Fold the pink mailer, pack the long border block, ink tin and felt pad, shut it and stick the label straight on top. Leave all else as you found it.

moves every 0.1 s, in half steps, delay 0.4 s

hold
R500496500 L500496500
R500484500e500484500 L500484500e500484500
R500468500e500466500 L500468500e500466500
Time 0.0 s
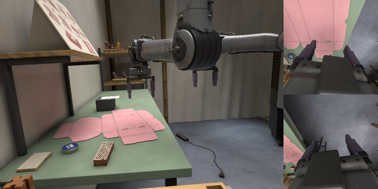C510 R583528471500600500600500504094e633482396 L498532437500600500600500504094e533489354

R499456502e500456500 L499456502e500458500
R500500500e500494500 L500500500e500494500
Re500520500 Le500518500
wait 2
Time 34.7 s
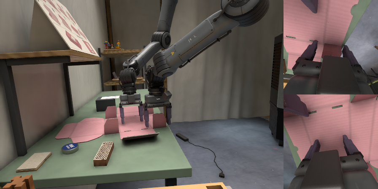C510 R486562439505597475402500481078e531461509 L514560421500600500598500519085e570460367

L485478495
L481472493
L481470493
L474468495499500502500
L468468492
L463472490
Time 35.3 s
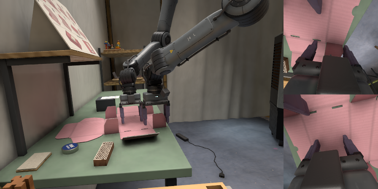C510 R486562439505597475402500481078e531461509 L512557420500600500598500519086e570460368

L460478491
L456484491
L450490488
L446498488
L444506487
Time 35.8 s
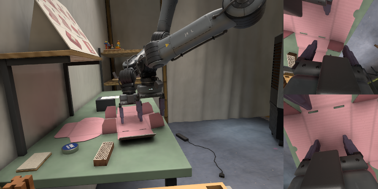C510 R485562439504597475402500482078e531461508 L506549419501600500598499519087e571461370

L446516488
L455524488
L477524492
R506508501498498499468 L496522494
R508472502
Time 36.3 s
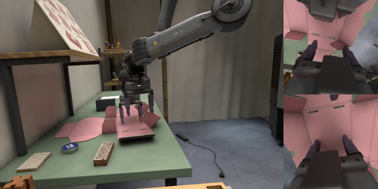C510 R485562439504597475402500482078e531461508 L494545417503600501598497519086e565462376

R513430501
R522406504
R536408508e562510522
R561436515
R580472517
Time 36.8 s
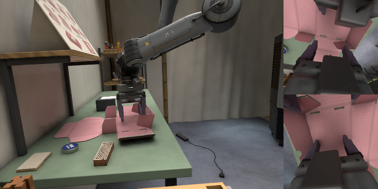C510 R486558439505597475402500481078e533461510 L488547416502600501598498519085e559462377

R571504517 L511518501
R548530511500500500478
R524556505
R510568502
R503546503
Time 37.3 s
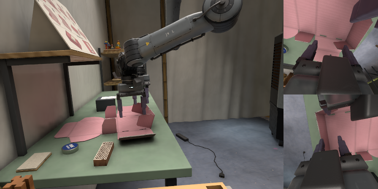C510 R499541441505597474402500481046e549463518 L488546416502600501598498519085e559462377

R503542503503504499474
R501500498500500500500 L499500497500500500500
R491500496500500504512
hold
R500500500501502503500
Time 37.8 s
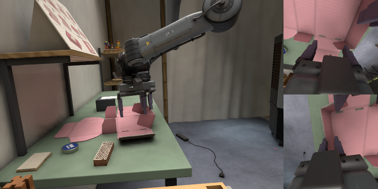C510 R505549442507596473402501479021e549463522 L489546416503600500598497519085e559461377

L501504498
R499498502
R499498502499500502523
hold
R500502500500500500500
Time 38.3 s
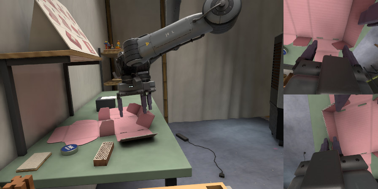C510 R504549442507596474402501480025e549463521 L489546416504600501598496519086e559462379

hold
R498504499504498500500
R496530500530494507500
R491554500551490514500
R489558499538490513500
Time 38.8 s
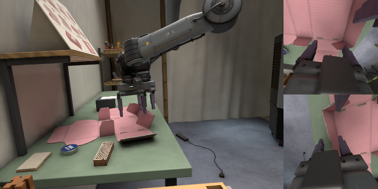C510 R504549442506596473402500480050e549463522 L489546416503600501598497519086e559462378

R492552503
R499534506504500502500
R501512503500500500460
R501500498498500499460
R501500498500500500460
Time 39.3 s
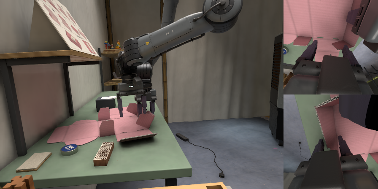C510 R502561442499600500404499473050e537462513 L489546415503600500598497519085e559462378

hold
R502500501500500500461
hold
R505504503
hold
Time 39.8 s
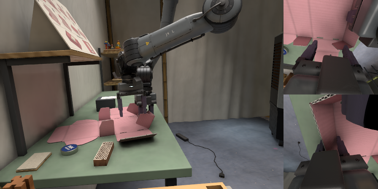C510 R502562442499600500404499474033e536462512 L489546416503600501598497519085e559462378

L496496498499500502491
R508504497501504498500 L477476492498500508500
R513504495501510498500 L452458485497500516500
R517506492501512498500 L433468478496500522500
R516506494501512498500 L425492476495500524500
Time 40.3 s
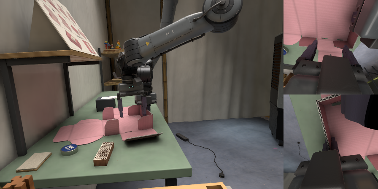C510 R502562442498600500404498474007e536462512 L489546416502600500598498519085e559462377

R512508497 L431510477495500520500
R509510500501504498500 L450518484497502512500
R506512501 L475514493
L493506497501500503500
hold
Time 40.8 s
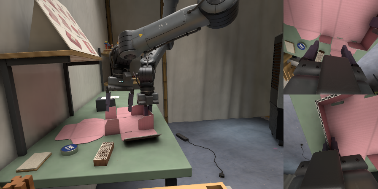C510 R505562441498600500402498481007e538462512 L473540411485599497597515518076e554460370

hold
hold
hold
L504500500
hold
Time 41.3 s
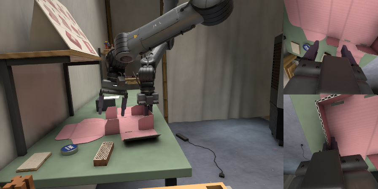C510 R505562441498600500402498482007e538462512 L468543410481598497596519518076e549458368

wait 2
L503532495500498500500
L503564493500496500500
L502580496
L503580499
L511552501
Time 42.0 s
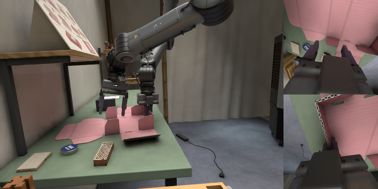C510 R505562441498600500402498482007e538462512 L468545409481598497596519518076e548458368

L521516503499500497500
L524488505501500494500
L529474504502500490500
L533468504503500488500
L536466508504500486500
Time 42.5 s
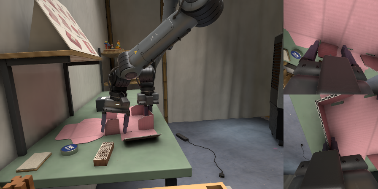C510 R505562441498600500402498482007e538463512 L469561409481598496596519520076e543457372

L542470508502502486500
L547474508502502486500
L551480508502500486500
L554490507502500486500
L541500506
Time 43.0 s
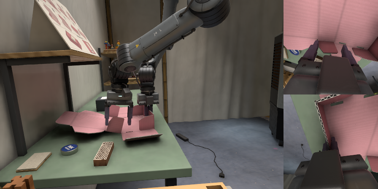C510 R505562441499600500402499481007e538463512 L474552410489599498597511521078e548458371

hold
hold
hold
L530510503
L543510507
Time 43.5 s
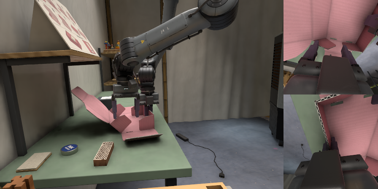C510 R505562441499600500402499481007e538462512 L482547412495600500598505520078e555460372

L551514508
L549518507501502494494
L546522506
L536526503
L522526501
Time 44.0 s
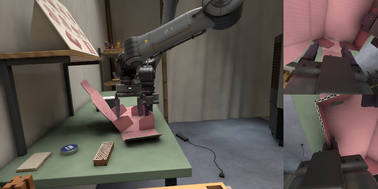C510 R505562441499600500402499481007e538463512 L486547413495600499598505521077e557460371

L520528500
L518528499501500494500
hold
hold
hold
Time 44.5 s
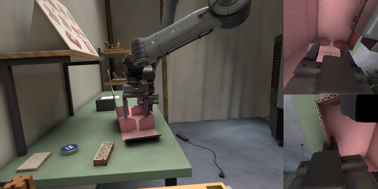C510 R505562440499600500402499481007e538462512 L491548414496600500598504520069e562460369

hold
R504512502501504498518 L516528499500500496496
hold
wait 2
R503504499
hold
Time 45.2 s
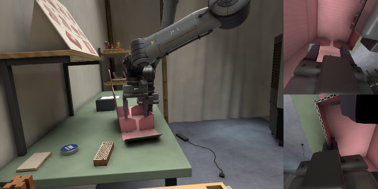C510 R505562440500600500402500481007e538462512 L491548414496600499598504520069e561461370

R500482500
R502446501
R496418514496504500500
R481408537488512501500
R462420568479526502488
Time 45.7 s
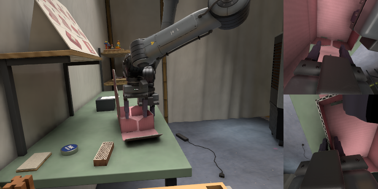C510 R505563441500600500402500482025e538463511 L492548414497600499598503520063e561461370

R447448592468542503500
R436472605461550504500
R434486610458552505500
R434496610458552505500
R436504611458552505500
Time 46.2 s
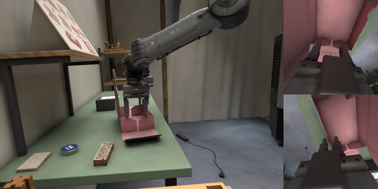C510 R499542450498599488400497497025e550463523 L492548414497600499598503520063e561461370

R447510601468554492500
R470514585486554469500
R483518571496554452500
R489524567500554447500
R490530564500554447500
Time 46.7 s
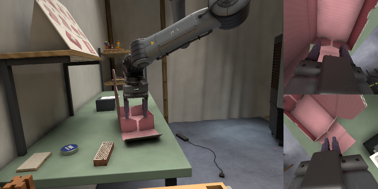C510 R481540480480588456411503546013e567460531 L492548414497600499598503520063e561461370

R492540560498554446500
R493550548499546453500
R497560530500532467500
R501560516500518480500
R503550508
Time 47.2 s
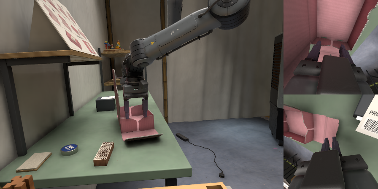C510 R476546499497591458455537582013e553462528 L492548414497600499598503520063e561461370

R503532503
hold
hold
hold
hold
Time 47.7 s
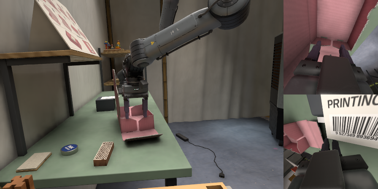C510 R474561504508590456482545588013e535460528 L492548414497600499598503520063e561461370

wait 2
R505502503
R507502503
hold
R504500502
hold
R503500497
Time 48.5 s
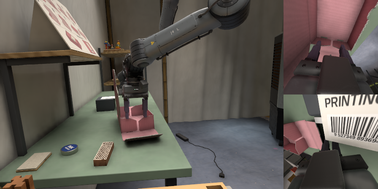C510 R475561505508590457482544588013e535460528 L492548414497600499598503520063e561461370

R508502477
R515502458
R516488457498500499500
R514472465496500498540
R509460476496500498540 L513524500
R508456484496500498540e516502479
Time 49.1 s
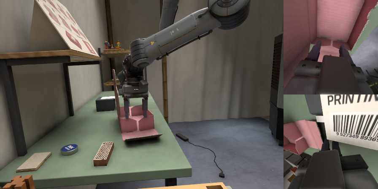C510 R475561503508590457482544588013e536461527 L492548414497600499598503520063e561461370

R507454479496500498540
R509454471498500499537
R510458463
R513466453
R515476443
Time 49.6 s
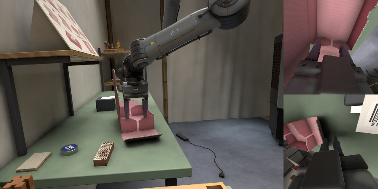C510 R477553494509589455482546587027e542462522 L492548414497600499598503520063e561461370

R516484437
R517494435
R518504433504500502500
R517514429508500502500
R518522431513502501500
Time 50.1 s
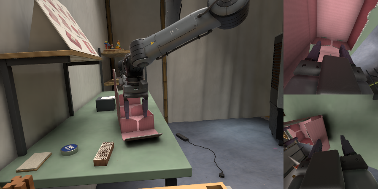C510 R480542482509588454482547587064e547463514 L492548414497600499598503520063e561460371

R512532455514500502500
R509540480514500504491
R504540500517500506500
R504538506520500505482
R501530507521500503500
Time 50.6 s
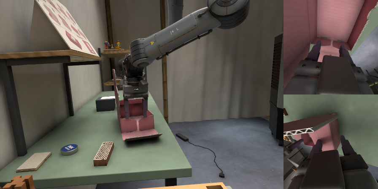C510 R483544463508591459482542589063e553463508 L492548414497600499598503520063e561460370

R502520505520500505472
R499514506520502514500
R497514507520502524490
R496514505519502531490
R495510506518504533490
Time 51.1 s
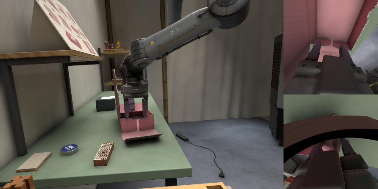C510 R484553461505597474481526595056e551463513 L492548414497600499598503520063e561460370

R493506506515504534490
R492506507515506534490
R492508507513508534500
R491508509509506537500
R491510509502504538500
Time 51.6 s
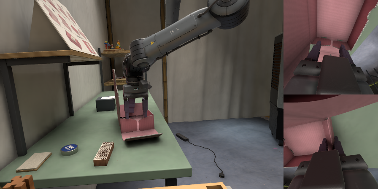C510 R482556463483598493480503598025e548462525 L492548414497600499598503520063e561460370

R490512508498504539500
R490514508497502536492
R489516506496502533500
R490524507499502522500
R495534506502502510495
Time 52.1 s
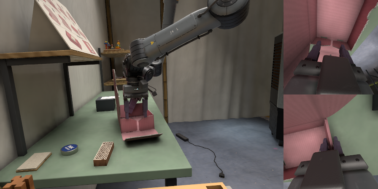C510 R480556465453588502485490598021e542461530 L492548414497600499598503520063e561460371

R497540505503504503495
R500540504504504502510
R500536504504504502504
R500532504
hold
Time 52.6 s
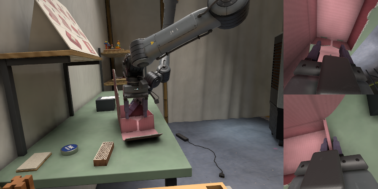C510 R478558465435576497486493599018e542461527 L492548414497600499598503520063e561460371

R497528505503504508500
hold
hold
hold
hold
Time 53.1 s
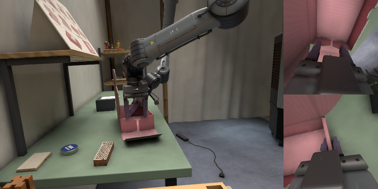C510 R478560465438578498487492599022e542461526 L492548414497600499598503520063e561460371

R497514503 L514508498504496500500
R497504503 L516490494510490502460
R497504503 L518472484522472510460
L510458474534452518460
L508466458540444523460
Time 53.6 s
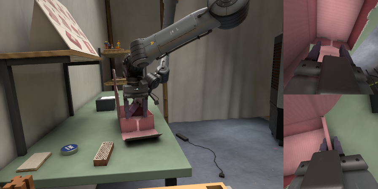C510 R478560465438579498487492599022e542462526 L492548414497600499598503520063e561460371

L510480450542442524460e607478483
L513494442542442524470e599476495
L513504442540442518500e581478506
L513510433531444495500
L514516432524446467500
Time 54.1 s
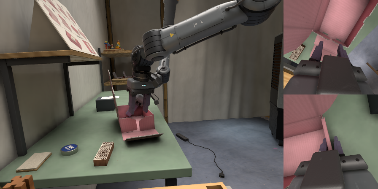C510 R478559465437577499488491599023e542462526 L495541409483597519586505550043e580459366

L511520433524446454500
L514526436524446452500
L513534438523446451500
L512544446522448453500
L509554462517460464500
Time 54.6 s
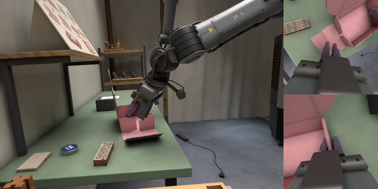C510 R478559465436577499488491599022e542461526 L498542392467588533546484587013e594456367

L505562480511476476500
L502556492505488489500
L502542496
L503522499
hold
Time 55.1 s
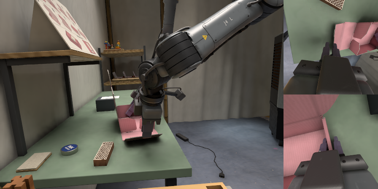C510 R478559465436577499488491599022e542461526 L501553377487590541490457590013e576459366

hold
L503502499
L501502503
L496500522
L491498544
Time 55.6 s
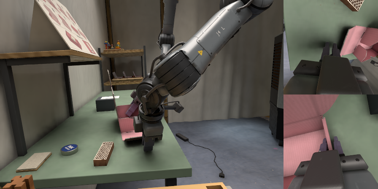C510 R478559465436577499488491599022e542461526 L501561376489590543483456588013e569459365

L492488545503500499500
L497476531504500500540
L499464522504500502540
L500456520504500502540
L497452521502500501540
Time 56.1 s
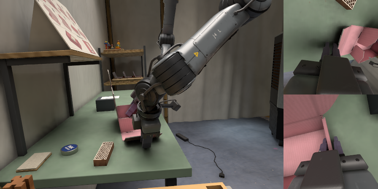C510 R478559465436577499488491599022e542461526 L500561382489590543483456588012e570460368

L495454526502500501540
L492460541e508506526
L492466551e505506533
L488474559e502506534
L489484563
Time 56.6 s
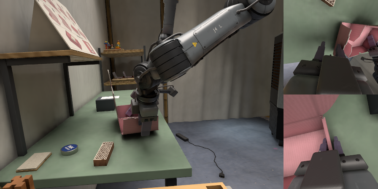C510 R478559465436577499488491599022e542461526 L499550388489589545483454587045e574461371

L488496569498500499500
L486504568496500498500
L484512572493500497500
L486520568488500497500
L492532547486500498500
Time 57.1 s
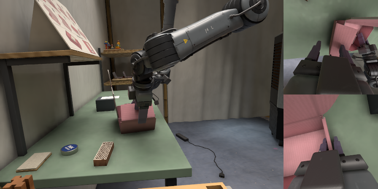C510 R478559465436577499488491599022e542462526 L496542403488588545483453587063e576462379

L497540521486500498491
L500540504484500497500
L502536496480500495483
L501528494480500495500
L500520496479498497479
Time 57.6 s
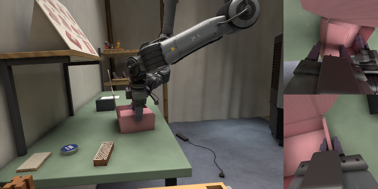C510 R478559465436577500488491599022e542462525 L492548419491593537482462591063e575463386

L497516501477498507500
L496516505475500515490
L495514502473498521500
L492512503474496523490
L493512497473496525490
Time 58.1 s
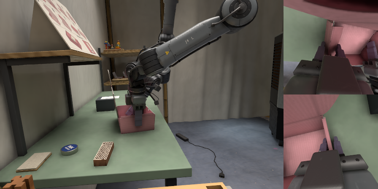C510 R478559465436577499488491599022e542461526 L492555417494598518480481596038e572463383

L494510499474494528490
L495510497476494529500
L496512494478494529500
L495512496482494534500
L494510495488496536500
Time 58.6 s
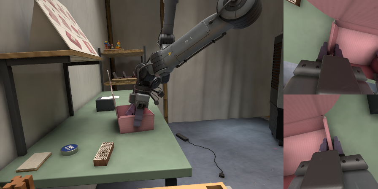C510 R478559465436577499488491599022e542461526 L491557415474596491479504598025e569461372

L492510498490498535500
L491514500491500533492
L495522502494500522500
R501510503500500504512 L497532503e488506536
L498538504e486506540
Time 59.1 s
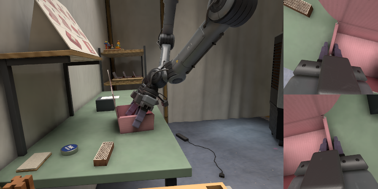C510 R478559465436577499488491599022e542462526 L489557412449583477474510596020e562460370

L500544504497496501515e488508545
L498542504
R502500505500500500500 L502500505500500500500
L500500504499500502500
hold
